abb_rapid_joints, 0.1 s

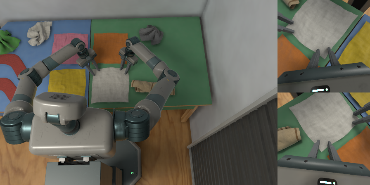R joints 48 29 -64 74 76 -85 -98, 578 -161 837, -26 26 -93, 70 72 0, 35. L joints 50 17 -68 72 73 -83 -88, 571 34 837, -26 -27 -93, -72 70 0, 35. Torso joints 876. Base. Camera -133 -239 2357, 34 -1 -94, -2 -100 1
T_ROB_R: MoveAbsJ [48.0,28.5,-64.2,74.2,76.1,-85.4,-98.4], vmax, fine, tool0;
T_ROB_R: g_MoveTo 35.4;
T_ROB_L: MoveAbsJ [49.6,17.4,-68.0,72.1,73.4,-83.1,-87.6], vmax, fine, tool0;
T_ROB_L: g_MoveTo 35.4;
Set_torso [875.6];
Set_base [0.0,0.0,0.0];

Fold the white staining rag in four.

T_ROB_R: MoveAbsJ [48.0,28.3,-64.3,73.7,76.1,-85.3,-98.7], vmax, fine, tool0;
T_ROB_L: MoveAbsJ [49.5,17.2,-68.1,71.6,73.3,-82.9,-87.9], vmax, fine, tool0;
